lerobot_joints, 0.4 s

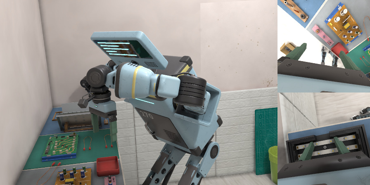R joints 94 123 -101 71 -75 86 150, -37 -763 810, -41 21 -89, 46 89 0, 67. L joints 151 39 -98 93 -68 99 -126, 526 213 1022, 0 0 -100, 0 -100 0, 110. Torso joints 313. Base. Camera 1029 1084 1411, -59 -77 -24, -78 62 -6
{"right_j1.pos": 93.7, "right_j2.pos": 123.4, "right_j3.pos": -101.3, "right_j4.pos": 70.6, "right_j5.pos": -75.5, "right_j6.pos": 86.4, "right_j7.pos": 149.7, "right_grip.pos": 61, "left_j1.pos": 151.0, "left_j2.pos": 39.4, "left_j3.pos": -97.9, "left_j4.pos": 93.1, "left_j5.pos": -68.0, "left_j6.pos": 98.8, "left_j7.pos": -126.1, "left_grip.pos": 100, "t1.pos": 313.2, "forward.pos": 0.0, "left.pos": 0.0, "turn_left.pos": 0.0}

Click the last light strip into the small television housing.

{"right_j1.pos": 94.7, "right_j2.pos": 125.7, "right_j3.pos": -100.8, "right_j4.pos": 72.4, "right_j5.pos": -75.1, "right_j6.pos": 84.6, "right_j7.pos": 149.3, "right_grip.pos": 61, "left_j1.pos": 151.0, "left_j2.pos": 39.4, "left_j3.pos": -97.8, "left_j4.pos": 93.1, "left_j5.pos": -68.0, "left_j6.pos": 98.8, "left_j7.pos": -126.1, "left_grip.pos": 100, "t1.pos": 313.2, "forward.pos": 0.0, "left.pos": 0.0, "turn_left.pos": 0.0}
